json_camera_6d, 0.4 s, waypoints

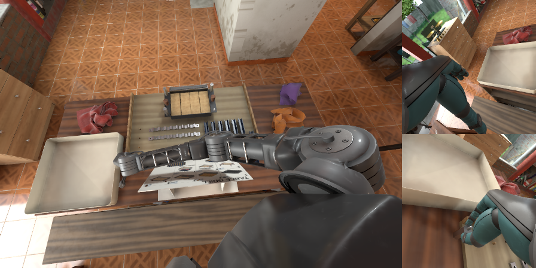R -372 163 754, 1 37 93, -91 -38 16, 7, tips 15 31 124, 15 62 126, 6 43 74, -10 41 66. L -507 361 215, 0 37 93, 77 60 -24, 96, tips 15 12 123, 21 -106 124, 4 -106 125, -13 -107 122. Base. Head -50 68. Camera 1658, 0 -37 -93
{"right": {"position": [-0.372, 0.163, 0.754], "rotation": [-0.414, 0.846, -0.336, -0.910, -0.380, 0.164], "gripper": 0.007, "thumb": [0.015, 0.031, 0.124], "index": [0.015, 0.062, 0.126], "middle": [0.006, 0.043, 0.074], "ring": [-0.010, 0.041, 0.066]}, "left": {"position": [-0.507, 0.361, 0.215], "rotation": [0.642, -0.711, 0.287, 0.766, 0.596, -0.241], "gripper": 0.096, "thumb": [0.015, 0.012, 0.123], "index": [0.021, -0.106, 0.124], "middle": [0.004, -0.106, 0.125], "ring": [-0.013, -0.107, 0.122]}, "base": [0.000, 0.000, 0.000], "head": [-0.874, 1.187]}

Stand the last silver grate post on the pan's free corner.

{"right": {"position": [-0.372, 0.160, 0.747], "rotation": [-0.414, 0.846, -0.336, -0.910, -0.380, 0.165], "gripper": 0.000, "thumb": [0.017, 0.047, 0.119], "index": [0.018, 0.047, 0.120], "middle": [0.006, 0.043, 0.069], "ring": [-0.010, 0.041, 0.061]}, "left": {"position": [-0.507, 0.361, 0.216], "rotation": [0.642, -0.711, 0.287, 0.766, 0.596, -0.241], "gripper": 0.096, "thumb": [0.015, 0.012, 0.123], "index": [0.021, -0.106, 0.124], "middle": [0.004, -0.106, 0.125], "ring": [-0.013, -0.107, 0.122]}, "base": [0.000, 0.000, 0.000], "head": [-0.873, 1.187]}
